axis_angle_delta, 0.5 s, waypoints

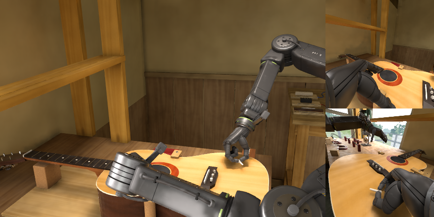R 423 15 1000, -31 45 -84, 82 57 0, 0, tips 15 29 90, 16 45 91, 6 36 58, -8 35 51, -18 33 46. L 597 270 1076, -25 -68 -68, -87 48 -16, 81, tips 13 10 103, 18 -89 104, 3 -90 105, -11 -90 102, -24 -88 86. Base. Camera 279 904 1479, 38 -87 -32, -92 -39 -4

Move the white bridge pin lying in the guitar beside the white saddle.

right position: 0.5 0.9 3.7; rotation: -0.70 -0.57 0.43 13.6; thumb: 0.0 0.2 -0.1; index: 0.0 -0.2 -0.1; middle: 0.0 0.0 0.0; ring: 0.0 0.0 0.0; little: 0.0 0.0 0.1
left position: 0.0 0.0 0.0
base: 0.0 0.0 0.0
